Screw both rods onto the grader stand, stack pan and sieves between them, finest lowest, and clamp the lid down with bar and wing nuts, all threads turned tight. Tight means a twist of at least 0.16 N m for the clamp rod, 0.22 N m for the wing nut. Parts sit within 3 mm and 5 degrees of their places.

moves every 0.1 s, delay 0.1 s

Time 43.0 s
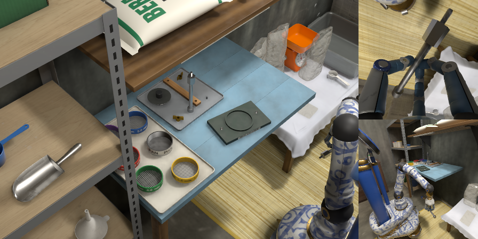C548 R662900569500600500447500585007t500483645i506506642m495507641e637797506

R501486501e500481494
R501483500e500479494
R501478500e500476492
R501475501e501475491
R502474501e501475491
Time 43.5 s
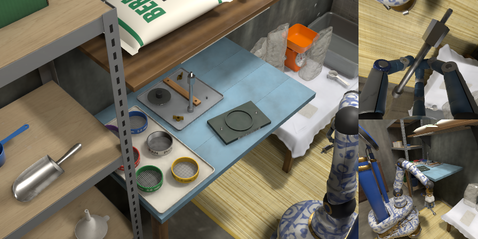C548 R662889569500600500447500585007t500483645i506506642m495507641e637787505

R502477500e501476491
R501481500e500477493
R501481501e500477494
R501480501e500476493
R501479500e501476492
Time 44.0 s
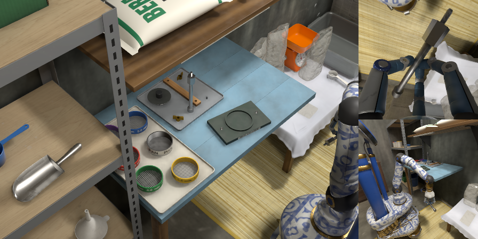C548 R662877569500600500447500585007t500483645i506506642m495507641e637775505

R501480500e500476492
R501480501e500477493
R501480501e500477493
R502481501e501477493
R502480501i483487486e501477492
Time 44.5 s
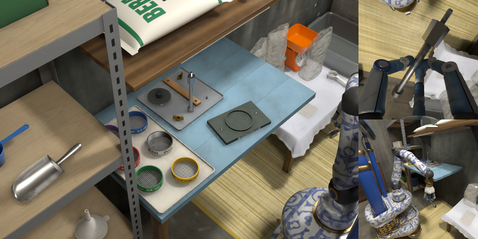C548 R662867569500600500447500585007t500483645i506506642m495507641e637766505

R501480501e501477492
R501481500e500477492
R502480500e500477492
R502481501e500477492
R501482501e500477493
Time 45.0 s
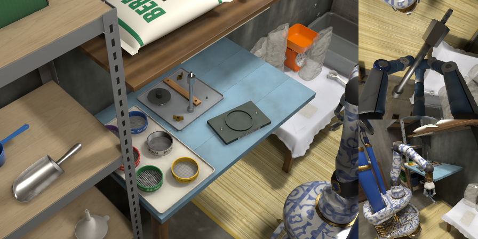C548 R662855569500600500447500585007t500483645i506506641m495506641e637753505

R501481501e500476493
R501479500e501476491
R502479501e501476491
R502481501e500477492
R501481501e500477492
